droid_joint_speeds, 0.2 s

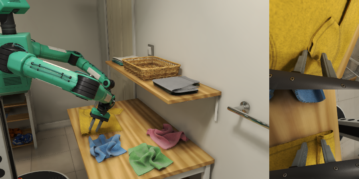R joints 71 37 -107 95 95 -78 -33, 445 -186 33, -46 0 -89, -89 1 46, 32. L joints 71 24 -104 76 101 -82 -40, 527 131 30, -47 0 -88, -88 0 47, 32. Torso joints 690. Base. Camera 257 -1474 679, 32 90 -30, 94 -34 -2

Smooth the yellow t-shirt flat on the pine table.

[0.05, 0.04, 0.00, 0.09, -0.24, 0.14, 0.10, 0.67, 0.09, 0.04, -0.07, 0.13, -0.20, 0.24, 0.11, 0.67, 0.003, 0.000, 0.000, 0.00]
